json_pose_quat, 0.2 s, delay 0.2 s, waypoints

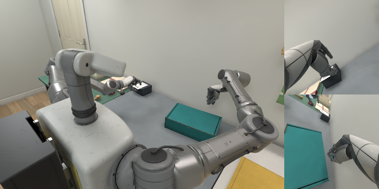R 786 -125 177, 0 1 -100, 39 92 0, 0, tips 20 57 130, 25 63 138, 6 46 130, -11 55 131. L 659 377 148, 69 -7 -72, -72 7 -69, 25, tips 14 -22 134, 17 -79 136, 7 -47 81, -11 -44 71. Base. Camera -110 -384 724, 63 59 -51, 69 -73 1
{"right": {"position": [0.786, -0.125, 0.177], "rotation": [0.002, -0.202, -0.979, -0.003], "gripper": 0.000, "thumb": [0.020, 0.057, 0.130], "index": [0.025, 0.063, 0.138], "middle": [0.006, 0.046, 0.130], "ring": [-0.011, 0.055, 0.131]}, "left": {"position": [0.659, 0.377, 0.148], "rotation": [0.250, -0.622, 0.688, -0.277], "gripper": 0.025, "thumb": [0.014, -0.022, 0.134], "index": [0.017, -0.079, 0.136], "middle": [0.007, -0.047, 0.081], "ring": [-0.011, -0.044, 0.071]}, "base": [0.000, 0.000, 0.000]}

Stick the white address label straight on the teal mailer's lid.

{"right": {"position": [0.786, -0.118, 0.178], "rotation": [0.001, -0.206, -0.979, 0.000], "thumb": [0.021, 0.075, 0.120], "index": [0.021, 0.036, 0.126], "ring": [-0.011, 0.056, 0.131]}, "left": {"position": [0.659, 0.383, 0.146], "rotation": [0.248, -0.622, 0.688, -0.279], "thumb": [0.014, -0.021, 0.134], "index": [0.017, -0.079, 0.135], "ring": [-0.011, -0.044, 0.072]}, "base": [0.000, 0.090, 0.001]}
